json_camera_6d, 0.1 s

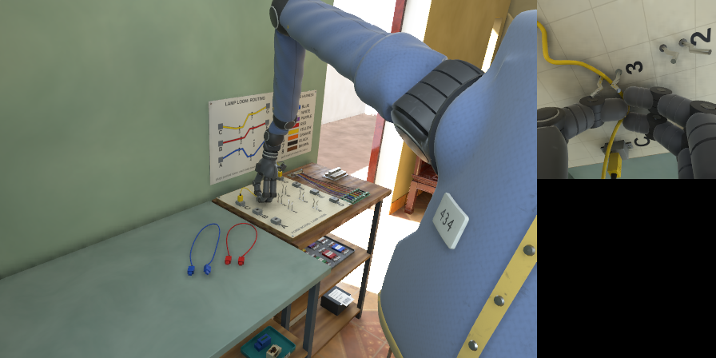R -31 84 1471, -20 93 32, 46 37 -81, 0, tips 0 -10 160, 15 6 160, -15 7 161. Base. Camera 684, 5 -92 -40
{"arm": {"position": [-0.031, 0.084, 1.471], "rotation": [0.865, 0.014, 0.501, 0.461, 0.372, -0.806], "gripper": 0.000, "thumb": [0.000, -0.010, 0.160], "index": [0.015, 0.006, 0.160], "middle": [-0.015, 0.007, 0.161]}, "base": [0.000, 0.000, 0.000]}

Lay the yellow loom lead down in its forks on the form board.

{"arm": {"position": [-0.033, 0.088, 1.462], "rotation": [0.858, -0.020, 0.513, 0.484, 0.367, -0.795], "gripper": 0.000, "thumb": [0.000, -0.004, 0.156], "index": [0.015, 0.001, 0.158], "middle": [-0.015, 0.001, 0.158]}, "base": [0.000, 0.000, 0.000]}
